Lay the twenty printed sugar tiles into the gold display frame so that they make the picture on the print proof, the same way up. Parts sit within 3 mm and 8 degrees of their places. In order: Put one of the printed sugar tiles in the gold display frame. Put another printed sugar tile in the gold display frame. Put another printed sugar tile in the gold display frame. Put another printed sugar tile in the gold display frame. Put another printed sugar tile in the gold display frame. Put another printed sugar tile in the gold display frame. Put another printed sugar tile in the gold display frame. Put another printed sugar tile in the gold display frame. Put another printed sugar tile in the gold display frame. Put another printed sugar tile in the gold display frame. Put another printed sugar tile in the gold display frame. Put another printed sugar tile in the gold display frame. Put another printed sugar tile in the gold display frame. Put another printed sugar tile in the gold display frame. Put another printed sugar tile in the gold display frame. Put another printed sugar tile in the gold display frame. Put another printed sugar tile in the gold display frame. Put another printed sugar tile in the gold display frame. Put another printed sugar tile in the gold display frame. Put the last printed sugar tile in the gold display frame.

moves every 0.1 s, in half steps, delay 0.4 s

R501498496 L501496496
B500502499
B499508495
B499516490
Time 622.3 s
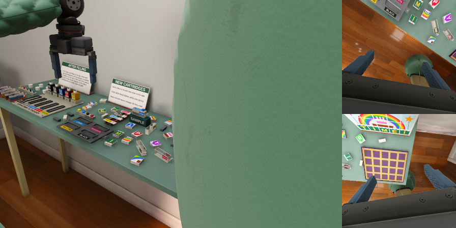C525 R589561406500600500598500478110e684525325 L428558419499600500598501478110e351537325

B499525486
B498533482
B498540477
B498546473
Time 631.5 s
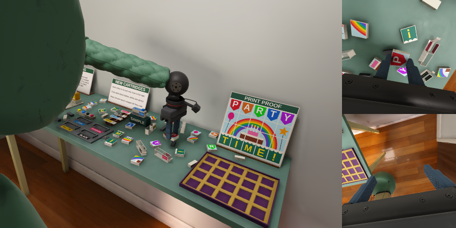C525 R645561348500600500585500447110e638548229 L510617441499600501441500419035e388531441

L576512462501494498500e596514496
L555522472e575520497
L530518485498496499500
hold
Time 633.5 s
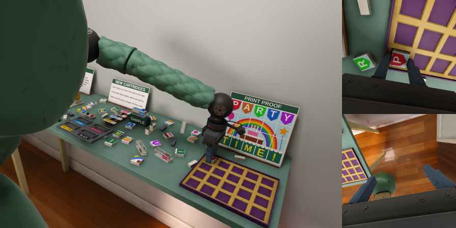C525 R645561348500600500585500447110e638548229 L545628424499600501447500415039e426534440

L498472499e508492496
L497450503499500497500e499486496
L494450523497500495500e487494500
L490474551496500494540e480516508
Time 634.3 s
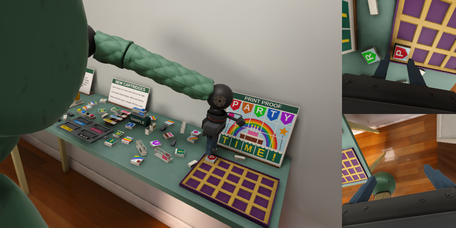C525 R645561348500600500585500447110e638548229 L544621427501600500447500415039e423530440

L521498597497498491500e520540509
L533500585495500490500e535542507
L536502562495500490500
L530502543497500491500
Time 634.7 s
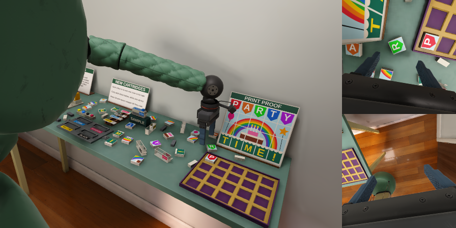C525 R645561348500600500585500447110e638547229 L544620447506600496448500415084e416536442

L518498521
hold
hold
hold
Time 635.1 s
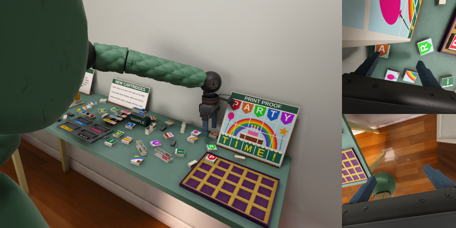C525 R645561348500600500585500447110e638548229 L550621463513599492448500415084e419542444

L504508506
L509522511
L508530509
L501528503500498500500e523522501
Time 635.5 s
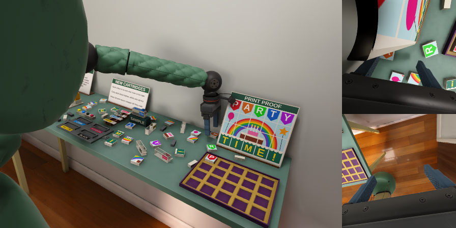C525 R645561348500600500585500447110e638548229 L552620464514599492448500415084e421544444

L496524501e516520501
L496518499500500500460e515520501
L496508499500500500460e516518501
L498500499500500500460e519512500
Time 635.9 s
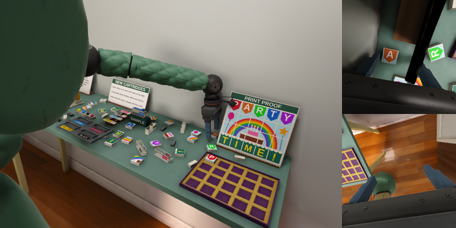C525 R645561348500600500585500447110e638548229 L554625466514599492448500415084e423547444

L498494499501500498460
L498496499501500498470
hold
hold
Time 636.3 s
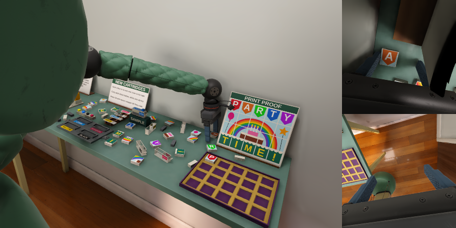C525 R645561348500600500585500447110e638548229 L554629466514599492449500414072e424549445

hold
L498496499500500500495
L498492499
L498484499
L496464499
L497448497500498500500
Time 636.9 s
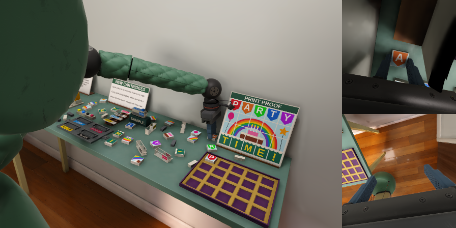C525 R645561348500600500585500447110e638548229 L554629466515599492449501414035e423548445

L491452489500488500500e504480495
L484470478500476500500e497478495
L480484466500466500500e489480496
L481490456498462499500e490482497
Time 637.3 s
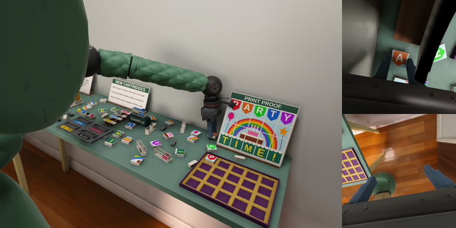C525 R645561348500600500585500447110e638548229 L554624466515599492449501414035e423547444

L483492450498460499500e496476494
L486494451500460500500e500478494
L491494449500458500500e511480493
L496496448500458500500e513480492
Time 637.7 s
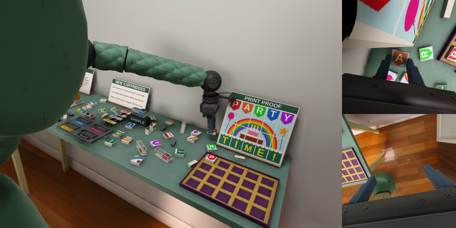C525 R645561348500600500585500447110e638548229 L551619461516599495465501406035e419541443

L498496447500460500500e520478490
L500496449498460499500e527478490
L504496449498460499500
L506496449500460500500
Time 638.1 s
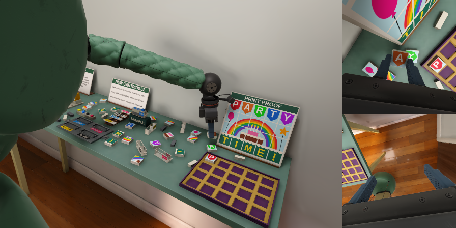C525 R645561348500600500585500447110e638548229 L549618451517599500494501400035e416534442

L507498447500460500500
L510496451500460500500
L510500449500460500500e548476482
L512500451500460500500e549474480
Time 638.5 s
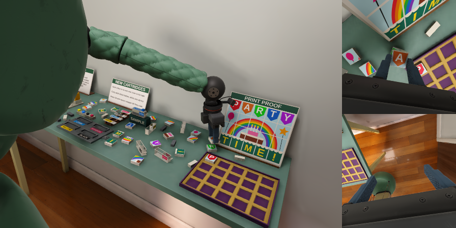C525 R645561348500600500585500447110e638548229 L550618441517598504522500402035e418527439

L512498449500458500500e551476479
L512500451500458500500e550482481
L511500453500460500500e550484481
L510502457500460500500e550486481
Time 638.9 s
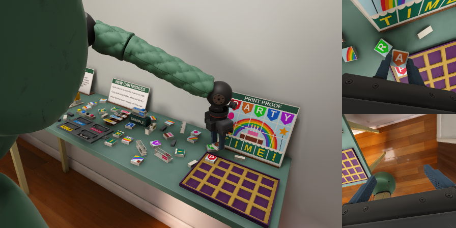C525 R645561348500600500585500447110e638548229 L552619431515598509549501413035e424521436

L507510466498460499500e550492483
L504518474500462500500
L501514485500476500500
hold
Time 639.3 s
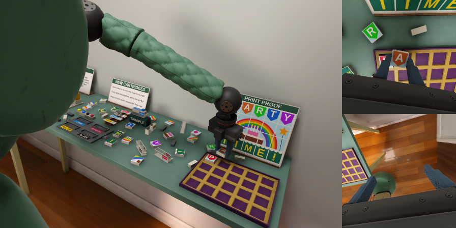C525 R645561348500600500585500447110e638547229 L555619421512598513572501430035e432515431

hold
hold
L498514499
L499528497
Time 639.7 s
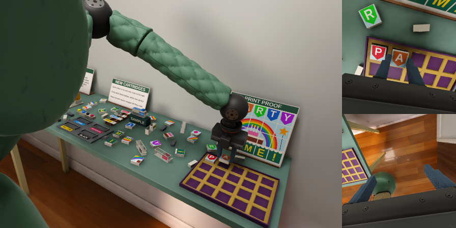C525 R645561348500600500585500447110e638547229 L556622416508598515585501447035e439511427

L498528499
L498514499501500498510
L496506499501500498504
hold
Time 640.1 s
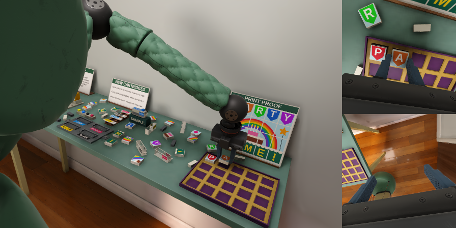C525 R645561348500600500585500447110e638547229 L556625416508598515585501447035e439512428

hold
hold
hold
L496472499e506496496
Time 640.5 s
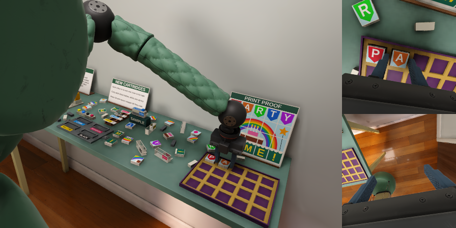C525 R645561348500600500585500447110e638547229 L556628416509598515585500447042e440514429

L497450503500498500500e498488493
L493450516497488501500e497494497
L489472532494478504508e498510506
L486490550491470503500e498520512
L483496560491468503500
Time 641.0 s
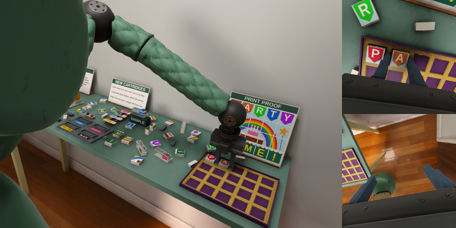C525 R645561348500600500585500447110e638547229 L556627416509598515585500447039e440514428

L480496567491466503500
L478496567491466503500
L480496561491466501500
L482498555491466501500e503524511
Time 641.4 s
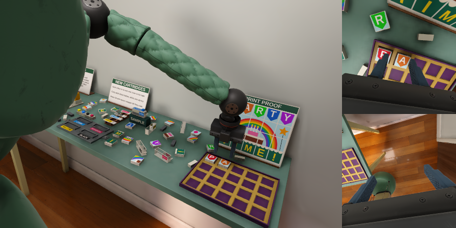C525 R645561348500600500585500447110e638547229 L555620422505599513591500459047e437512428

L487500546491466501500e506522508
L489500534491468501500e508522509
L493500516494480500500
hold
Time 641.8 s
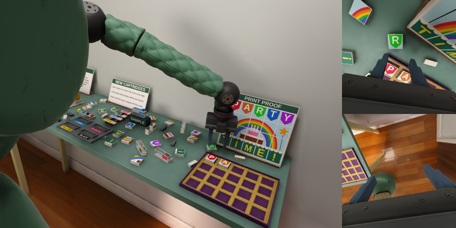C525 R645561348500600500585500447110e638547229 L551620436501600506598500482047e433516432

hold
hold
L498496499
hold
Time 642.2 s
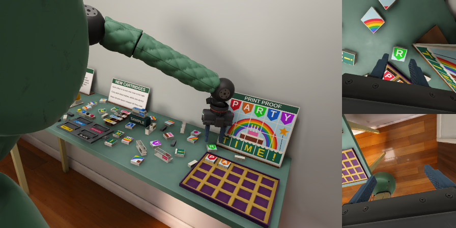C525 R645561348500600500585500447110e638547229 L549621443499600500600501503047e431518433

L498510499500498500500
L498534499
L498546499
L498538499e523528506
L498518499501500498484
